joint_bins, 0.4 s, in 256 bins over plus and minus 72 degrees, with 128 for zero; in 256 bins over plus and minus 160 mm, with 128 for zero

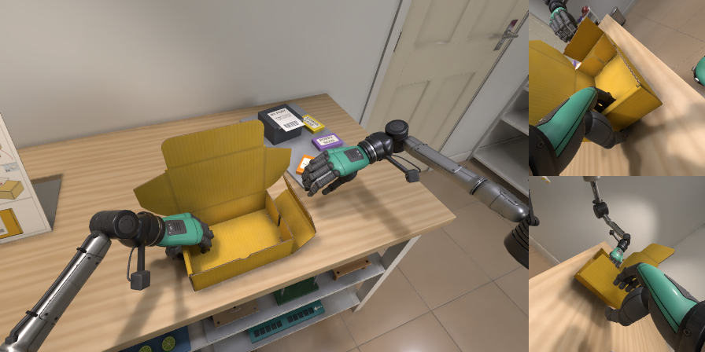R joints 69 50 -66 60 143 -81 -102, 545 -226 108, 11 52 -85, -14 85 50, 47, tips 15 16 124, 21 78 125, 4 78 125, -12 78 122, -27 81 110. L joints 58 39 -59 84 87 -64 -57, 537 102 18, 14 0 -99, -7 100 -1, 38, tips 15 -20 124, 21 -73 125, 4 -73 125, -13 -74 121, -27 -76 109. Torso joints 283. Base. Camera 183 72 614, 64 -27 -72, -35 -94 3

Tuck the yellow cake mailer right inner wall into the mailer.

121 129 130 143 127 143 133 125 128 128 128 128 128 128 128 128 128 128 128 128 128 128 128 128 128 128 128 128 128 128 60 128 128 128 127 129 128 128 128 128 128 128 128 128 128 128 128 128 128 128
